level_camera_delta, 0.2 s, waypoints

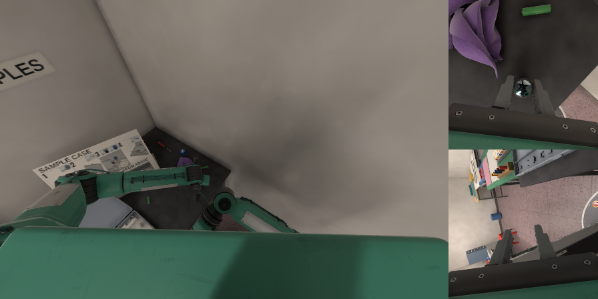R -123 606 40, -60 50 -63, 24 86 46, 36. L -128 788 360, 1 97 25, 100 0 -7, 30. Base. Camera 819, 0 80 60, 100 0 0

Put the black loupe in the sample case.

R500500500500499499500 L490460490499500500470 B500500500
